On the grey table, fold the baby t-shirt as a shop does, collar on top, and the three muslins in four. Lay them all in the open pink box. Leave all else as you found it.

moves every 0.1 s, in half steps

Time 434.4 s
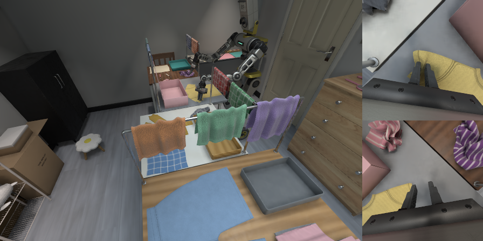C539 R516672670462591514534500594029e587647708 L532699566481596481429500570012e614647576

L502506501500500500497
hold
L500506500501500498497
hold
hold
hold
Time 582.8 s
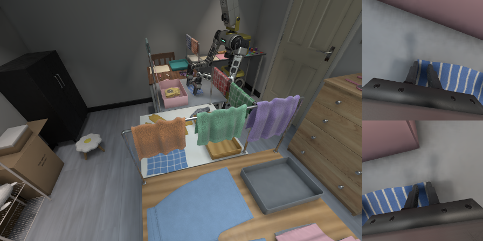C539 R506699648477597490475504597022e570655703 L522699596475597498472495596020e599652564

R501502494 L499504506501500498497
R501502494498500499497
R501502494 L498504504500500500497
R501502494500500500497 L497504505
R501502494 L499504506500500500497
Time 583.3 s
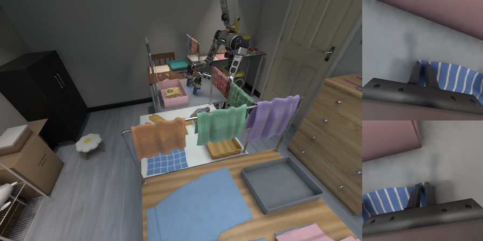C539 R506699647478597489475505597013e570655702 L521699598475597498472495596014e598652565

R500502496500500500497 L500504504
L501504503501500498497
R501502498500500500497 L500504500
L500504500500500500497
R500502500500500500497
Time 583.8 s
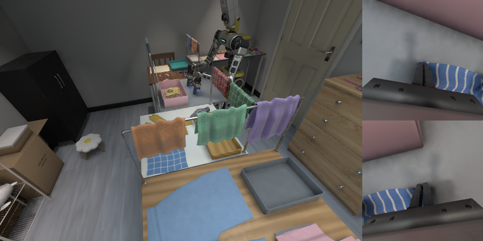C539 R506699646478597489475505597005e570655702 L521699598475597498472494596003e598652566

hold
L501504498
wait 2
R499502502500500500504 L501504498500500500497
hold
R502498501 L503500499
R504494502502500501500 L504496500498500499504
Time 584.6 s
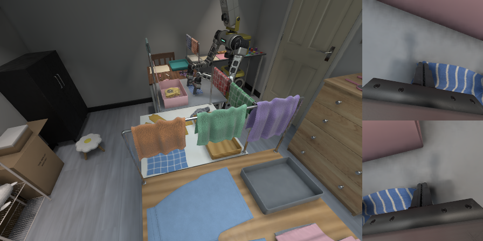C539 R506699646478597489475505597002e570655702 L521699598475597499472494596002e598653566

R506486501501500503500 L506488501497500501500
R513478502500500504500 L509478500496502503500
R516470504502500505500 L513472502496502504500
R520466505503500508500 L514468503495502506500
R521464506502500510500 L516466504495502509500
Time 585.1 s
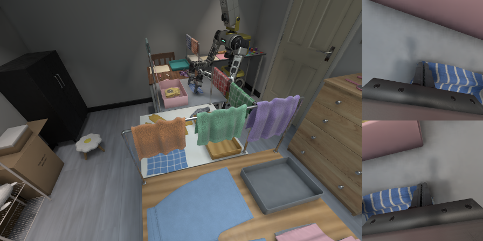C539 R510692647473596490475503597002e573656704 L524692599472596495474497596002e600653564

R523464507501502512500 L519466503495502511500
R524464505500502513500 L521466502494502512500
R526466506500502513500 L522466505494502512500
R525468508500502513500 L522468505494502512500
R527470509498502513500 L523472503494502512500
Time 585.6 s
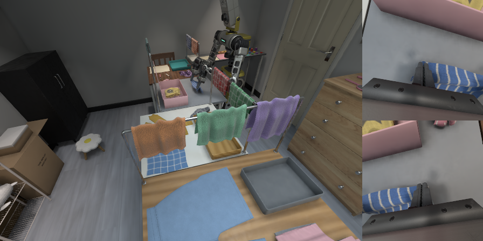C539 R517682649461592490476500597002e579657709 L530683600461591491476499597002e606653562

R528472507497500514500 L523474503496502512500
R529476508498500513500 L525476504496502512500
R531478509499502511500 L527478505496502512500
R533478510499502511500 L529480506497502510500
R535478511498502513500 L531480505497502510500e522496487
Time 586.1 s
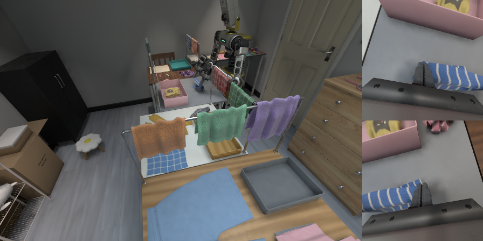C539 R525675651450586488477500597002e587657714 L537676602450586489478499598002e612653559

R538482510498502513500 L533482506496502512500e523494485
R538484510499502511500 L533484506496502512500
R537484512499504511500 L533486506497502510500
R533488510500502509500 L529488506498500508500
R527492509499502506500 L523492503496500507500
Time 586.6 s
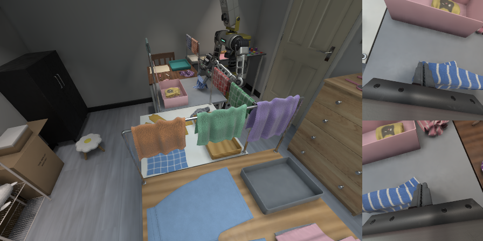C539 R536670654441580487479500598002e596657720 L546672604442581489480499598002e620652556

R517496506500502504500 L515496501
R509498505 L509498500499500502500
L504500497499500502500
R501502503 L501502498
hold
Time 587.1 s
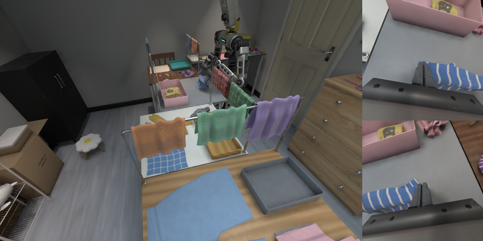C539 R539670654440579487480501598002e598656721 L549671604440579488480499598002e622652556

hold
R496504498501498498500
R494508495502496496500 L497500496
R488514487504494493500e477502493 L496502496501496498500
R485520481504490488500e469504486 L495502497
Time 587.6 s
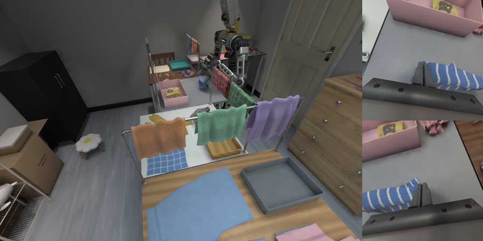C539 R538671653442581486477500597002e596656721 L548671604440579488479499598002e622652556

R482524478503488486500 L495502497503496499500
R484526474503486486500 L495502497503494499500
R484528474503486486500 L495502497503494499500
R485528477503486486500 L495502497503494499500
R487526478503486486500 L497502496503496499500
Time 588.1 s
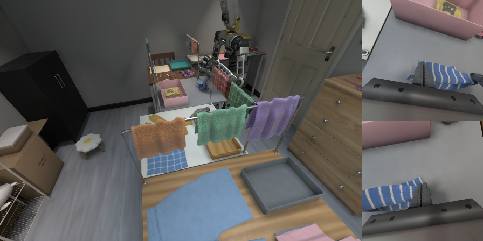C539 R533679646456588483465501594002e588657715 L547671603441580487474497597002e621653557

R488526480503486486500 L497502496503496499500
R489528481503486486500 L497502496503494499500
R489528481505484487500 L497504496503494499500
R489528481505484487500 L498504495502496501500
R490528484505486487500 L499504493502496501500
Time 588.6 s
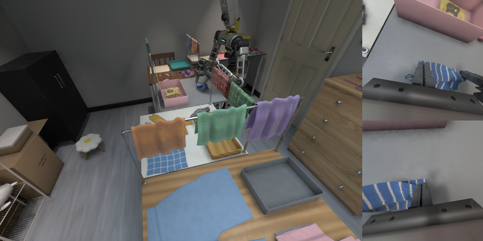C539 R530686641471594481453503588002e581657710 L546672602442580486470495595002e622653558

R492526485505488489500 L499504493503496499500
R493524487505488491500 L498504495503496499500
R497518492504490493500 L498504495
R498510495503494495500
hold
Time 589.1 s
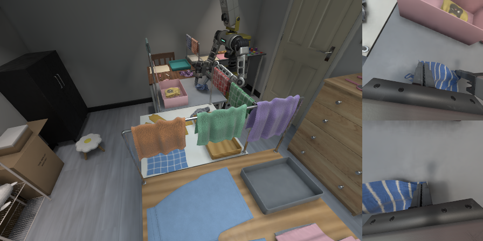C539 R529692638480596483445504583002e577656707 L546673600443581486467493594002e623652557

R500502500
hold
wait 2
R500504500
R500510500
R500514500503498499500
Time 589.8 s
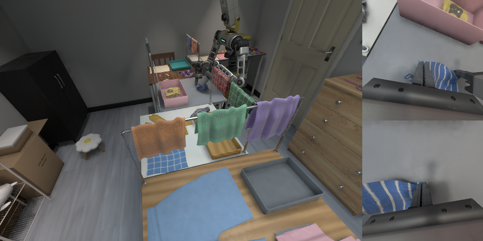C539 R529693638480597483445504583002e577657707 L546673600443581486467493594002e623652557

R502518501504498497500
R500520500503498499500
R500518500503498499500
R502516501
R501512498501498498500
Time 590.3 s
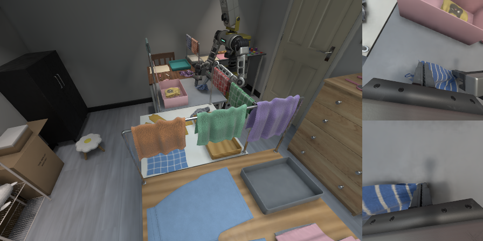C539 R529698638482597485444502582002e577657706 L546673600443581486467493594002e623652557

hold
R500502500
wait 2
R499502502502500501528
R496502507
R492504512
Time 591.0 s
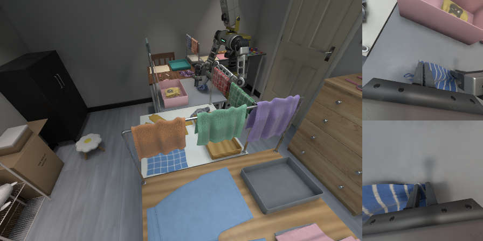C539 R528699639482597486443501582030e577656706 L546673600443581486467493594002e623652557

R491504513
R491504513
hold
R497504505
hold
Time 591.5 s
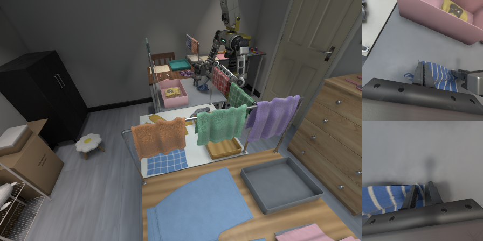C539 R527699641482597485443502582030e576656708 L546673600443581486467493594002e623652557

hold
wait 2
R499504502500502500497
R500504500
R503504499502500501497
R504504497
